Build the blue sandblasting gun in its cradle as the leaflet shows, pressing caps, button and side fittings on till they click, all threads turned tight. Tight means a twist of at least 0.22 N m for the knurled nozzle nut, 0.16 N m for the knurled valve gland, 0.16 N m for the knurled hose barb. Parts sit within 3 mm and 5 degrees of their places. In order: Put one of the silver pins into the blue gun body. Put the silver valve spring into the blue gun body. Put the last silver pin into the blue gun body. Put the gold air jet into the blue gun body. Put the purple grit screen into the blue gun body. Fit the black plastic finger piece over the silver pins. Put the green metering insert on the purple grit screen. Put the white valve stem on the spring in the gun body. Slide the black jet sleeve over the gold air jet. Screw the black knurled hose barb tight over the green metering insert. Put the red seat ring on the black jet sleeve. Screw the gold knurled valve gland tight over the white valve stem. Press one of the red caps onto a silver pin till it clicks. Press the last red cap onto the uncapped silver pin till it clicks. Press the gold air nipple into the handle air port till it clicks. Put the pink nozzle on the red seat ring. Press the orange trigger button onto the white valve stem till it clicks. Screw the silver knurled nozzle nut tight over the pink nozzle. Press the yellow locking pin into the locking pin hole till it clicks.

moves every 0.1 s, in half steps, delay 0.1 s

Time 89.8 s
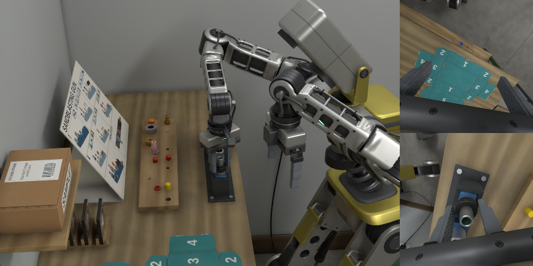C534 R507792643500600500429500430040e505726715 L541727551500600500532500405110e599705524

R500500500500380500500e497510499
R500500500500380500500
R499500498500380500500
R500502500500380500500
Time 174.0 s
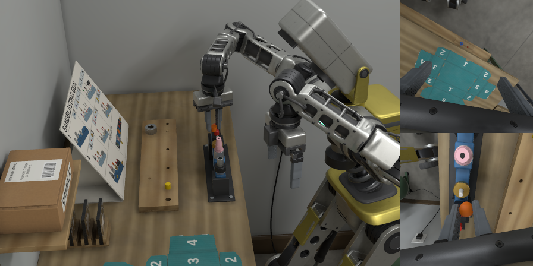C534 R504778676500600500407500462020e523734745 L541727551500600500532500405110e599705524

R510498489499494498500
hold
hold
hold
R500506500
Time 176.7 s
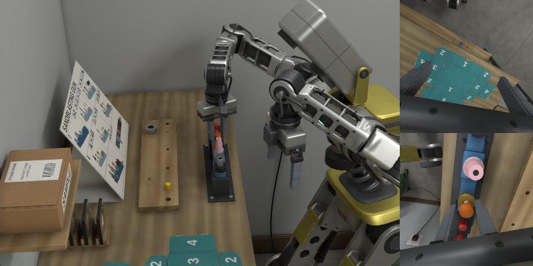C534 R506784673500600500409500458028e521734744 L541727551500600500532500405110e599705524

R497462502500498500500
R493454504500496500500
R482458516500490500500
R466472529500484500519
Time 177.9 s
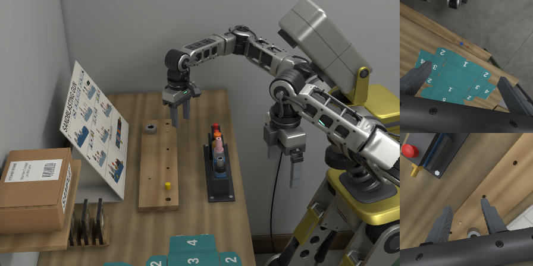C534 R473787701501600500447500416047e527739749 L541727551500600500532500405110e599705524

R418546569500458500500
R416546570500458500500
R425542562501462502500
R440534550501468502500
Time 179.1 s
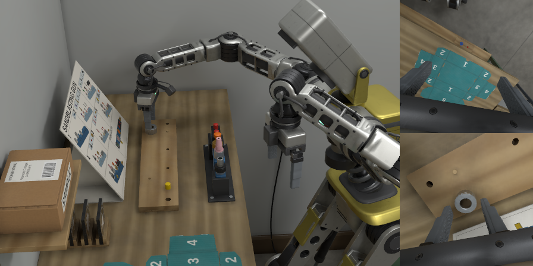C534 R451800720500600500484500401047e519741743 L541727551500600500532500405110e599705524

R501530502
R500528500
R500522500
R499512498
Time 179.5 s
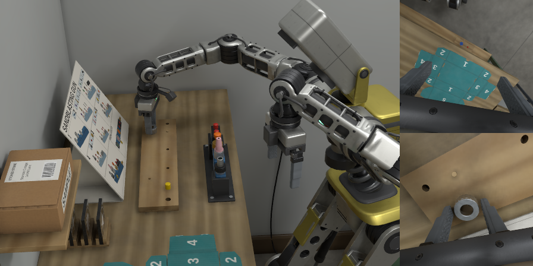C534 R451806721500600500483500401047e519743743 L541727551500600500532500405110e599705524

R500506500
R500502500500500500479
hold
hold
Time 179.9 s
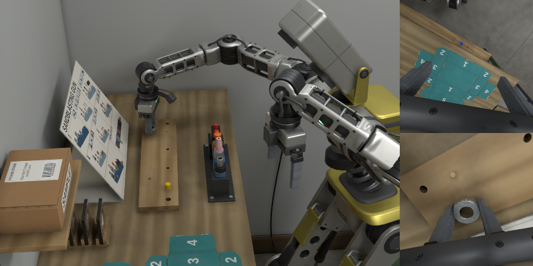C534 R451807721500600500483500401039e519743742 L541727551500600500532500405110e599705524

hold
R500498500
R500488500
R502476499
R507460493500494500500
R517448482500488500500
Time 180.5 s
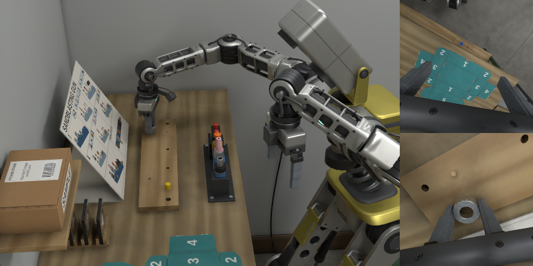C534 R451804721500600500484500401039e520742743 L541727551500600500532500405110e599705524

R533440462500476500500
R547442444502464499500
R563448427502452499500
R574456415499446498500
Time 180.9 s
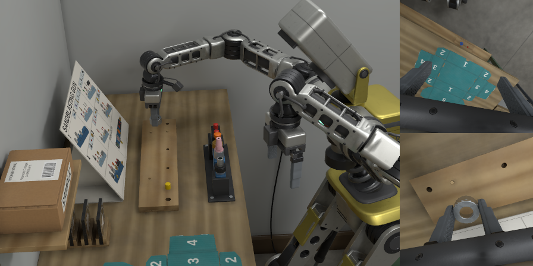C534 R459792712500600501505501400039e523739746 L541727551500600500532500405110e599705524

R581458411499442498500
R581460408499440498500
R584458404499438498500e491480489
R586456400499436498500e483474480
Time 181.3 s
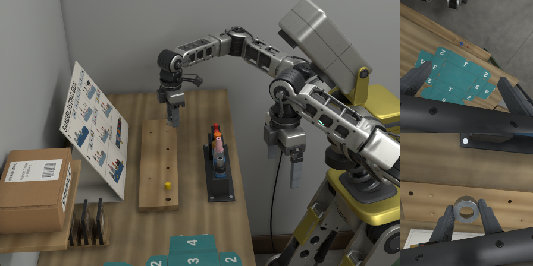C534 R476783693500600500546501411039e523737746 L541727551500600500532500405110e599705524

R585458403499436498500e476470470
R582460405499438498500
R580462409499442498500
R576464414499444498500
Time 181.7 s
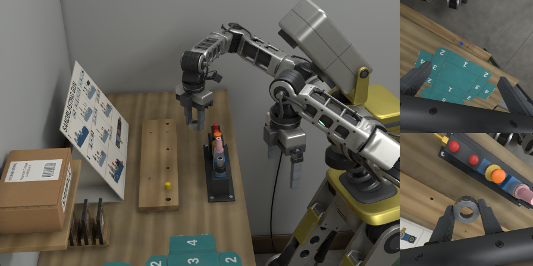C534 R493774673500600500580500440039e517731738 L541727551500600500532500405110e599705524

R563474427500452500500
R549486443500464500500
R531498464499478498500
R515504483499488498500
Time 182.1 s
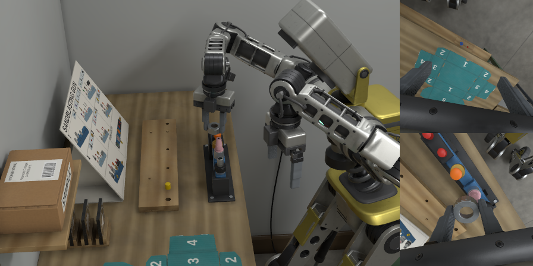C534 R506770659499600500595501468039e512727729 L541727551500600500532500405110e599705524

R506504494
hold
hold
hold
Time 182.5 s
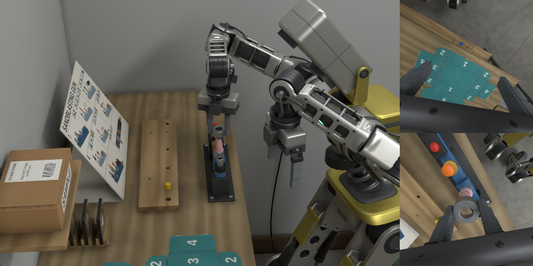C534 R507770658500600500596500471039e512727729 L541727551500600500532500405110e599705524

R498510501
R499522503502500499500
R499528503e499506503
R500526500e500502500
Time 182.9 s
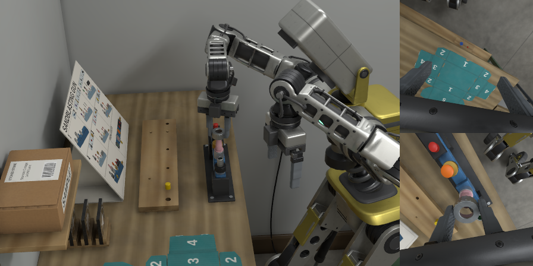C534 R507774658500600501596500471039e511728729 L541727551500600500532500405110e599705524

R500524500
R500526500
R500526500
R500526500
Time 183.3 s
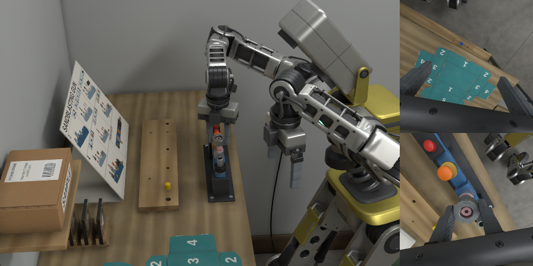C534 R507779658500600501596500471039e511729729 L541727551500600500532500405110e599705524

R500526500
R501524502
R500520500
R500516500
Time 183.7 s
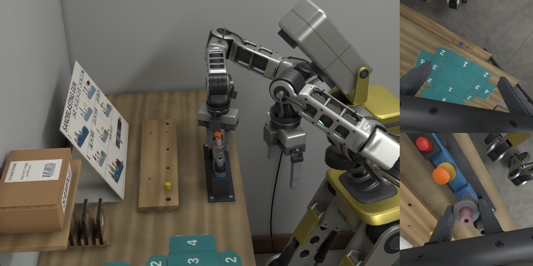C534 R507785658500600501596500471039e511732730 L541727551500600500532500405110e599705524

R500510500
hold
hold
hold
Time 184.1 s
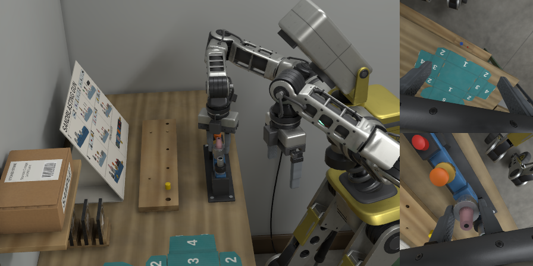C534 R507786658500600501596500471039e511733730 L541727551500600500532500405110e599705524

R500500500
R500502500500510500500
R500504500500550500500
R500504500500592500500e502490499
R500504500500616500500
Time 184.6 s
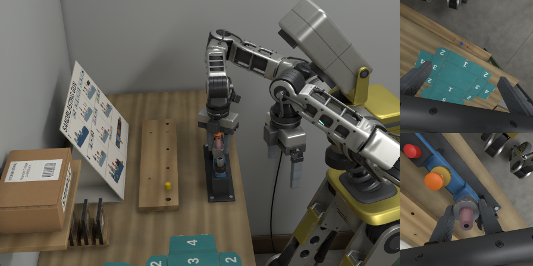C534 R507786658501600501581500441039e511732730 L541727551500600500532500405110e599705524

R500504500500622500500
R500504500500622500500e503492501
R500502500500622500500
R500502500500622500500
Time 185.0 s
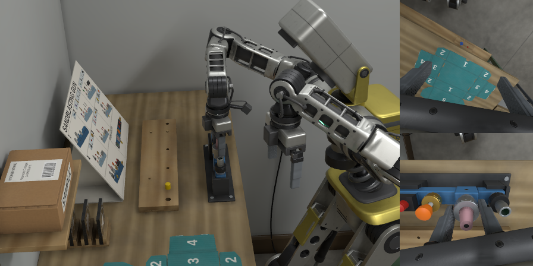C534 R507786658501600500506500400039e511730730 L541727551500600500532500405110e599705524

R500502500500620500500e504490502
R500502500500620500500
R500502500500620500500
R500502500500622500500e504490502
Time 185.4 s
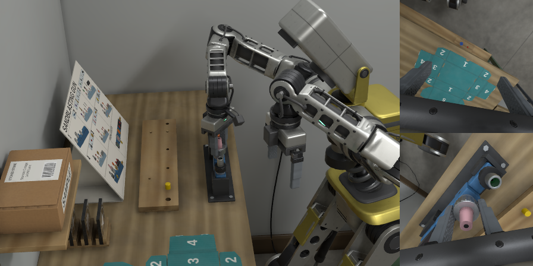C534 R507786658501600499427500432039e512729730 L541727551500600500532500405110e599705524

R500502500500622500500
R500502500500620500500
R500502500500620500500e503490501
R500502500500620500500
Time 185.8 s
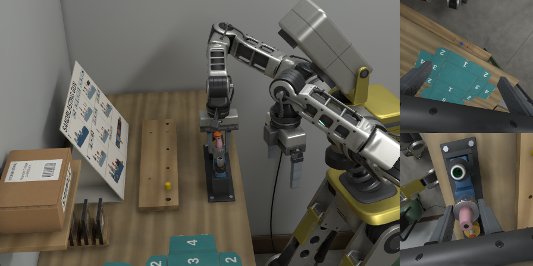C534 R507786658500600499401500513039e513727730 L541727551500600500532500405110e599705524

R500502500500620500500e503486498
R500502500500620500500
R500502500500622500500
R500502500500622500500e503486498
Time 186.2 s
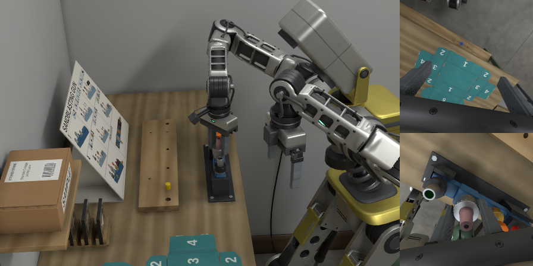C534 R507786658499600500447500585039e513724730 L541727551500600500532500405110e599705524

R500502500500620500500
R500502500500620500500
R500502500500620500500e503484493
R500502500500620500500
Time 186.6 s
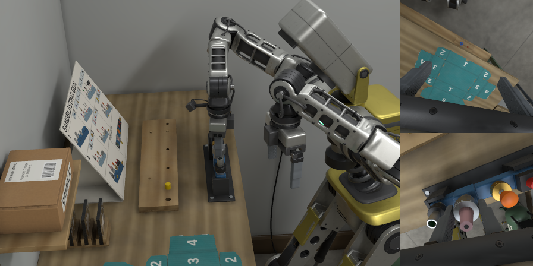C534 R507786658499600500531500595039e514721729 L541727551500600500532500405110e599705524

R500502500500622500500
R500502500500622500500e504484495
R500502500500612500500
R500502500500572500500
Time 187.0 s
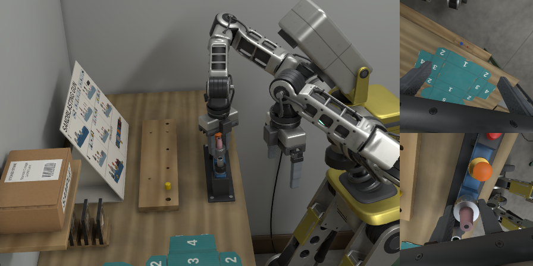C534 R507786658500600501588500547039e515719728 L541727551500600500532500405110e599705524

hold
hold
R500502500500500500500
hold
R500502500500500500510
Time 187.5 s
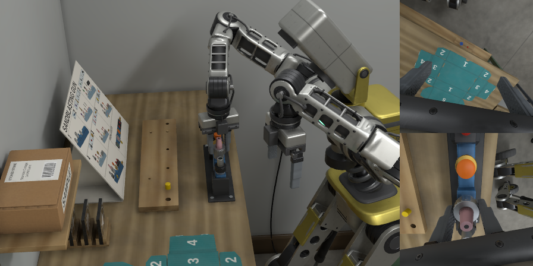C534 R507786658500600501597500526039e515718728 L541727551500600500532500405110e599705524

R500502500500498500506
R500502500500490500500
R500500500500450500500
R500498500500408500500
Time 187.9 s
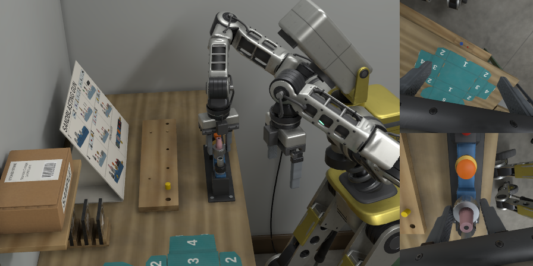C534 R507787658500600501596500529045e515718728 L541727551500600500532500405110e599705524

R500500500500384500500e498510504
R500500500500380500500
R500500500500380500500
R500500500500380500500
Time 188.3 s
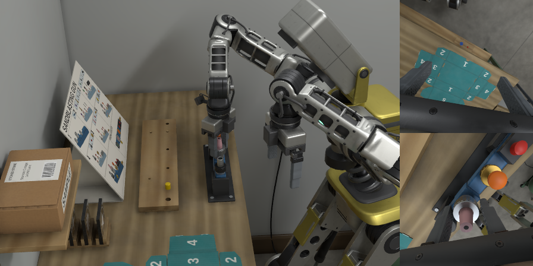C534 R507787658499600501540500592045e514721729 L541727551500600500532500405110e599705524

R500500500500380500500e498510504
R500500500500380500500
R500500500498380501500
R500500500500380500500e499512506
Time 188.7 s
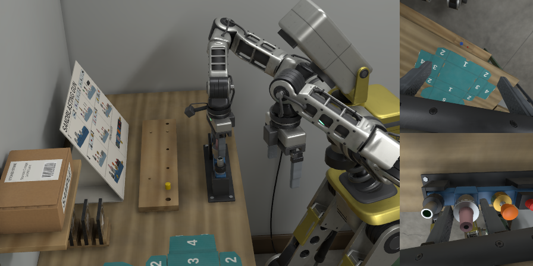C534 R507787658499600500455500589045e513724730 L541727551500600500532500405110e599705524

R500500500500378500500
R499500498500378500500
R500500500500380500500e498508501
R500500500500380500500
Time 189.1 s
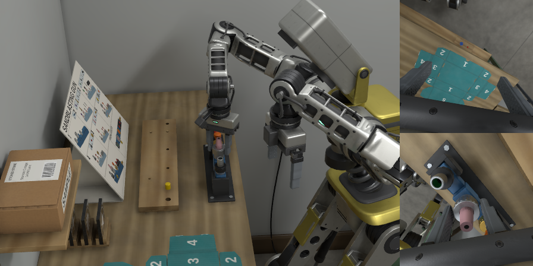C534 R507787658500600499403500522045e513727730 L541727551500600500532500405110e599705524

R500500500500380500500
R500500500500380500500e497512502
R500500500500380500500
R500500500500380500500e497506499
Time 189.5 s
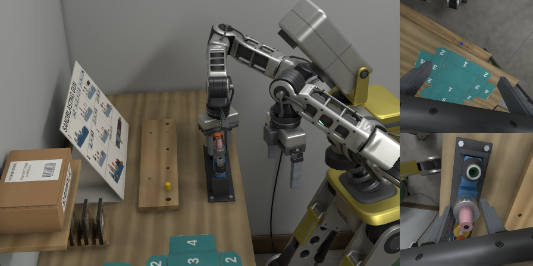C534 R507787658500600499420500439045e512729730 L541727551500600500532500405110e599705524

R500500500500380500500
R500500500500380500500
R498500501500380500500e498504497
R498500501500380500500
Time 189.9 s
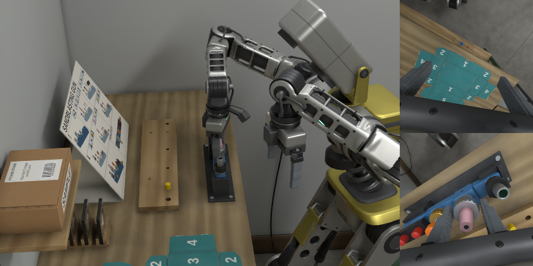C534 R507787658501600500496500400045e511731730 L541727551500600500532500405110e599705524

R500500500500380500500
R500500500500380500500
R500500500500380500500e498504497
R500500500501388502500
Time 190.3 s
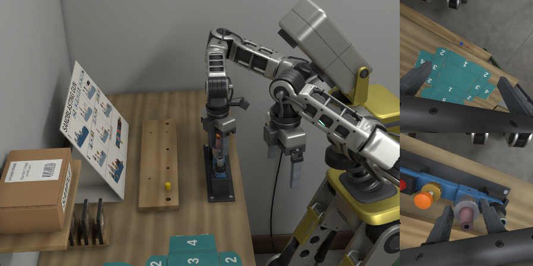C534 R507787658501600500574500433045e511732730 L541727551500600500532500405110e599705524

R500500500501428502500
R500500500500472500500
hold
hold
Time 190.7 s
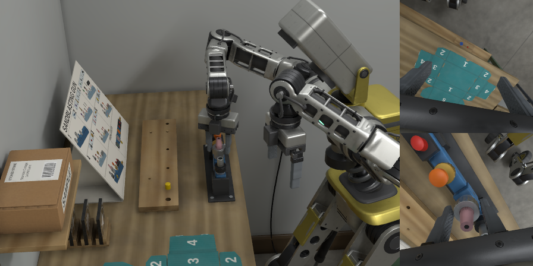C534 R507787658500600501595500470045e511733730 L541727551500600500532500405110e599705524

R500500500500500500482
hold
hold
hold
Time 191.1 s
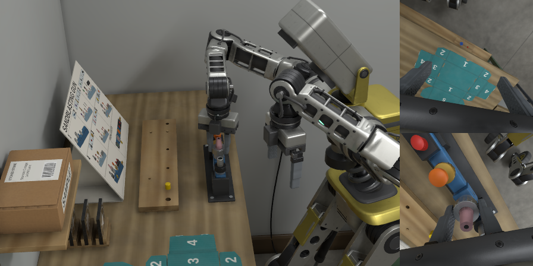C534 R507787658500600501595500470039e511733730 L541727551500600500532500405110e599705524

R500500500500508500500
R500500500500550500500
R500500500500594500500
R500500500500616500500e503488501
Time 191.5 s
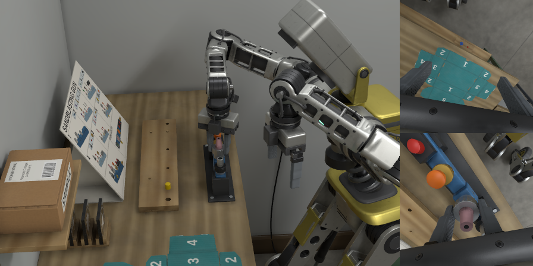C534 R507787658500600501586500448039e511733730 L541727551500600500532500405110e599705524

R500500500500620500500
R500500500500620500500
R500500500500620500500e503492501
R500500500500620500500
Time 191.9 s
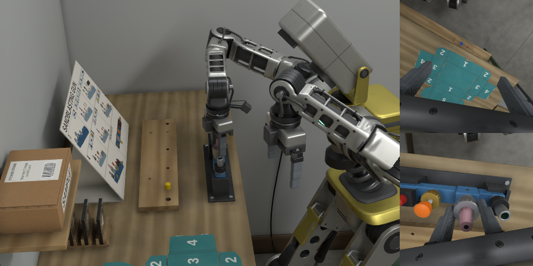C534 R507787658501600500516500401039e511731730 L541727551500600500532500405110e599705524

R500500500500620500500
R500500500500620500500e505488504
R500500500500620500500
R500500500500620500500
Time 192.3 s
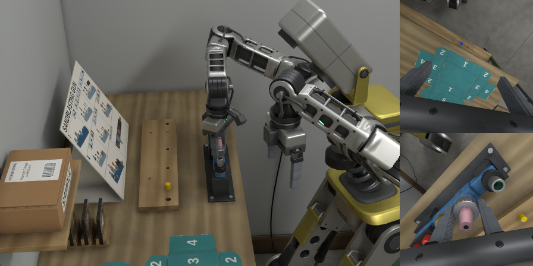C534 R507787658501600500434500425039e512729730 L541727551500600500532500405110e599705524

R500500500498622501500e504490502
R500500500498622501500
R500500500500620500500
R500500500500620500500e503488498
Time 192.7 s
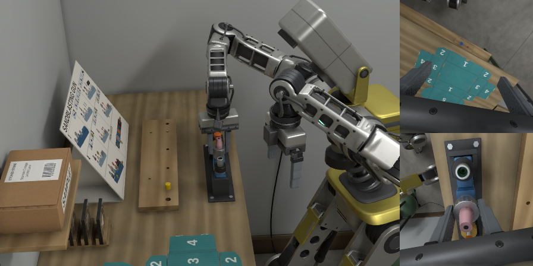C534 R507787658500600499400500503039e512727730 L541727551500600500532500405110e599705524

R500500500500620500500
R500500500500620500500
R500500500500620500500e503484498
R500500500500620500500
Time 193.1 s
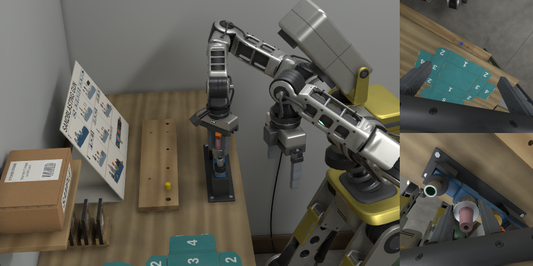C534 R507787658500600499430500571039e513725730 L541727551500600500532500405110e599705524

R500500500501620502500
R500500500500622500500
R500500500500622500500e504482495
R500500500500620500500
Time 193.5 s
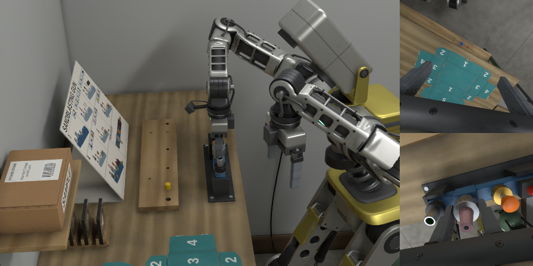C534 R507787658499600500521500598039e514721729 L541727551500600500532500405110e599705524

R500500500500620500500
R500500500500620500500
R500500500500612500500e505482492
R500500500500572500500
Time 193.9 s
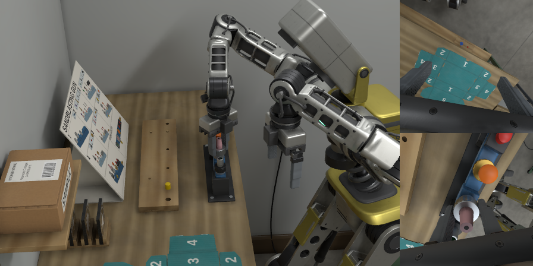C534 R507787658500600501588500547039e515718728 L541727551500600500532500405110e599705524

R500500500500528500500
hold
hold
R500500500500500500510
